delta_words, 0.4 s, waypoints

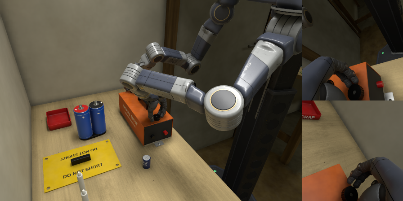R -82 486 916, 0 100 0, -85 0 52, 36, tips 15 21 124, 24 72 125, 6 72 125, -10 41 66, -22 39 59. L 34 486 687, 0 100 0, -66 0 -75, 35, tips 15 -21 124, 24 -71 125, 7 -72 125, -10 -40 66, -22 -39 59. Base. Camera 611, 1 51 86, 100 -3 0

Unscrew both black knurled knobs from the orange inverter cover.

R right 2 up 1 tipaway 1 cw 2 open 1t500500500i500500500r500500500l500500500 L right 2 cw 2 open 1t500500500i500500500m500500500r500500500l500500500 B500500500
